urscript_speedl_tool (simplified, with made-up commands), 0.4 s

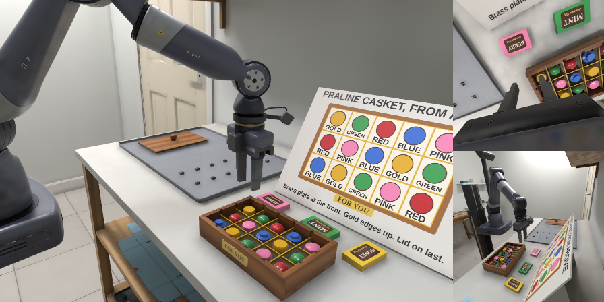R 50 303 647, 1 100 -1, 51 -1 -86, 44. Base. Camera 393, 0 34 94, 100 -1 0

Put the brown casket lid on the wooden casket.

speedl(in_tool([0.017, -0.230, -0.007, 0.00, 0.00, 0.42]), a=5)
rq_move(146)
set_base([0.000, 0.000, 0.000])
